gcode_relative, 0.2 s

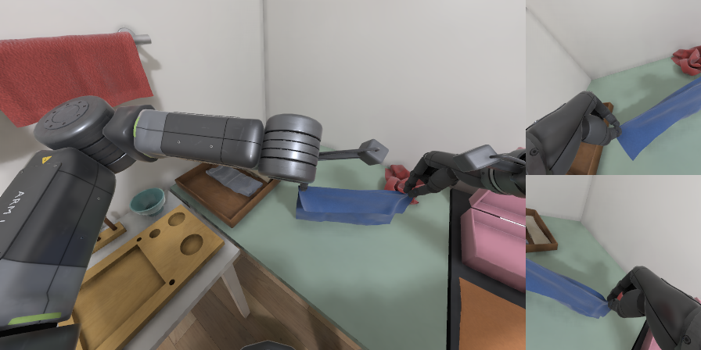R 496 -242 968, 14 16 -98, 99 5 15, 0, tips 11 43 124, 17 51 125, 7 45 62, -10 43 56, -22 42 51. L 483 -9 968, 15 -13 -98, -99 -6 -14, 0, tips 15 -37 125, 17 -51 125, 7 -45 62, -10 -43 56, -22 -42 51. Base. Head 12 32. Camera 170 16 1263, 73 17 -66, 20 -98 -4

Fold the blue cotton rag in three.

G4 P0
